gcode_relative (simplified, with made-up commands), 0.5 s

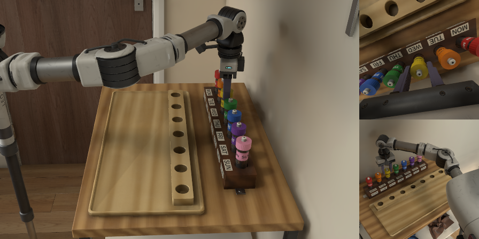R 815 303 114, 2 1 -100, -15 99 0, 38. Base. Camera 939 -804 696, -20 83 -53, 97 25 2

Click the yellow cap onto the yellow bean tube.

G91 G1 X0.2 Y-0.6 Z19.3 A0.0 B0.0 C0.0 S1.0
